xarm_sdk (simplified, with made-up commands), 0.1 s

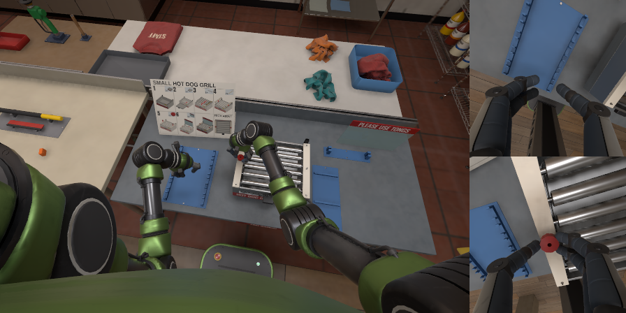R 542 63 162, -1 -3 -100, -17 -98 3, 22, tips 0 -19 145, 12 20 147, -12 19 147. L 414 260 212, 14 0 -99, 34 -94 5, 27, tips 0 22 146, 12 -21 147, -12 -21 147. Base. Camera 96 11 1016, 46 8 -88, 17 -99 0
right.set_servo_cartesian([541.9, 62.9, 162.4, 178.4, 0.5, -9.9])
right.set_gripper_position(148)
right.move_thumb(0.0, -19.2, 145.0)
right.move_index(11.5, 20.4, 146.5)
right.move_middle(-11.5, 19.3, 146.8)
left.set_servo_cartesian([413.5, 259.9, 211.8, 177.3, -7.4, 20.3])
left.set_gripper_position(179)
left.move_thumb(0.0, 22.3, 145.6)
left.move_index(11.5, -21.2, 146.6)
left.move_middle(-11.5, -21.4, 146.8)
base.move(0.0, 0.0, 0.0)

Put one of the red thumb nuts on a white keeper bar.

right.set_servo_cartesian([541.4, 61.3, 179.6, 178.4, 0.5, -9.9])
right.set_gripper_position(189)
right.move_thumb(0.0, -23.2, 145.0)
right.move_index(11.5, 23.4, 146.5)
right.move_middle(-11.5, 22.3, 146.8)
left.set_servo_cartesian([413.7, 260.3, 211.7, 177.3, -7.4, 20.2])
left.set_gripper_position(178)
left.move_thumb(0.0, 22.6, 145.6)
left.move_index(11.5, -21.0, 146.5)
left.move_middle(-11.5, -21.5, 146.7)
